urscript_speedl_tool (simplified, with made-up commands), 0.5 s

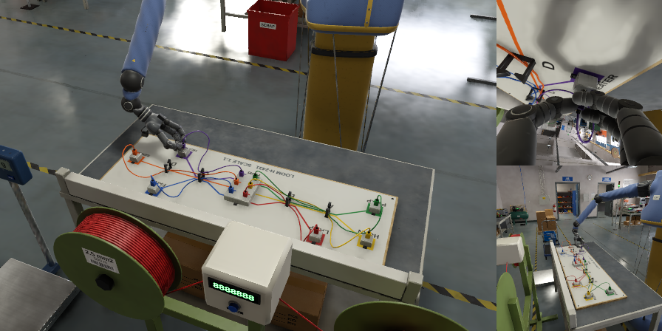R -281 1114 1454, 73 65 -20, 16 12 98, 0, tips 0 -13 161, 15 -1 156, -15 14 162. Base. Camera 1184, 0 64 76, 100 0 0

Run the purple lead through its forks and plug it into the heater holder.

speedl(in_tool([0.009, 0.002, -0.012, -0.02, -0.13, 0.03]), a=5)
rq_move(255)
set_thumb([0.000, 0.000, 0.000])
set_index([0.000, 0.000, 0.000])
set_middle([0.000, 0.000, 0.000])
set_base([0.000, 0.000, 0.000])
